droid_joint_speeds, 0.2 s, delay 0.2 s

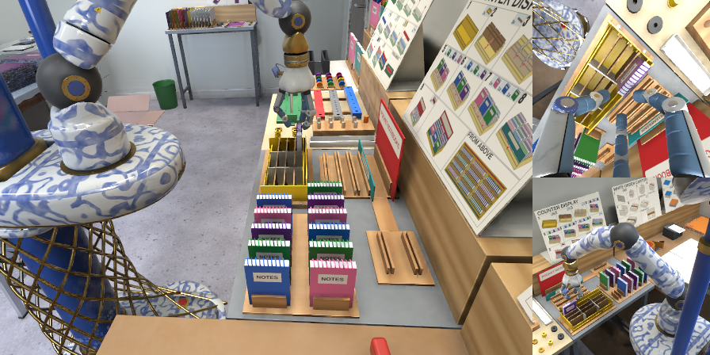R joints -41 38 -22 97 18 48 4, 511 206 138, 2 0 -100, 99 13 2, 39, tips 0 -27 147, 23 14 147, -24 14 147. Torso joints 574. Base. Camera 498 -624 507, -9 83 -55, 100 6 -6

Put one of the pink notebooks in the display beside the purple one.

[0.69, -0.30, 0.26, 0.46, -0.24, -0.22, -1.51, 0.74, 0.000, 0.000, 0.000, 0.000, 0.000, 0.000, 0.000, 0.000, 0.000, 0.000, 0.000, 0.000, 0.00]
